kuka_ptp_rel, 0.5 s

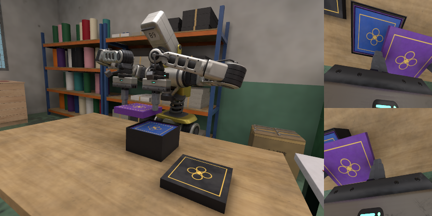R joints 107 10 -96 93 -74 87 -110, 398 25 968, 0 -1 -100, 19 -98 1, 0. L joints 91 53 -77 120 97 -102 80, 368 194 968, 1 0 -100, 19 -98 0, 0. Torso joints 354. Base. Camera 865 638 1097, -76 -62 -19, -64 77 5

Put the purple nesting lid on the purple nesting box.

R: PTP_REL {A1 -2.25, A2 -18.54, A3 0.68, A4 -22.09, A5 -0.14, A6 1.62, A7 -3.56}
L: PTP_REL {A1 -2.68, A2 14.24, A3 1.84, A4 -3.29, A5 -2.08, A6 -0.65, A7 -17.39}
